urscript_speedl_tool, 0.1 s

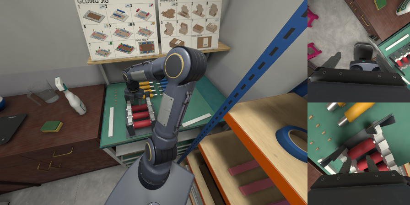R -117 522 452, -1 100 1, 96 1 -26, 46. L -490 247 56, 0 100 0, 53 0 85, 110. Base. Head -58 49. Camera 638, 0 75 66, 100 0 0

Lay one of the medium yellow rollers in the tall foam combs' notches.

speedl(in_tool([0.113, -0.008, 0.021, -0.06, 0.04, 0.63]), a=5) # right
rq_move(149) # right
speedl(in_tool([0.000, 0.000, 0.000, 0.00, 0.00, 0.00]), a=5) # left
rq_move(0) # left
set_base([0.000, 0.000, 0.00])
set_head([0.00, 0.00])
